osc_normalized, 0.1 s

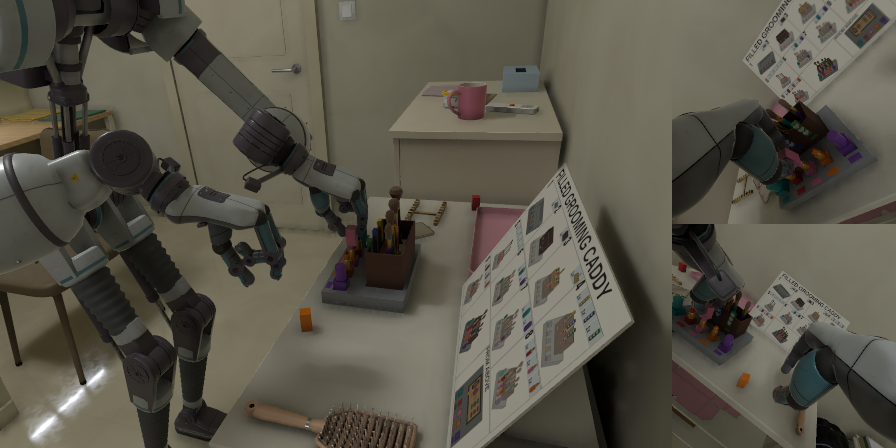R 531 -253 153, 22 4 -97, 96 17 22, 13, tips 22 34 154, 23 82 154, 9 54 93. L 606 -6 115, 15 28 -95, -99 -3 -16, 6, tips 22 -39 153, 24 -74 155, 9 -55 79. Base. Camera 864 -794 528, -31 84 -44, 95 31 -7

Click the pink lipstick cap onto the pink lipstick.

[0.000, 0.000, 0.000, 0.000, 0.000, 0.000, 0.77, 0.000, 0.000, 0.000, 0.000, 0.000, 0.000, 0.000, 0.000, 0.000, -0.001, -0.003, -0.006, 0.000, 0.000, 0.000, 1.00, 0.000, 0.000, 0.000, 0.000, 0.000, 0.000, 0.000, 0.000, 0.000, 0.000, 0.000, 0.000]
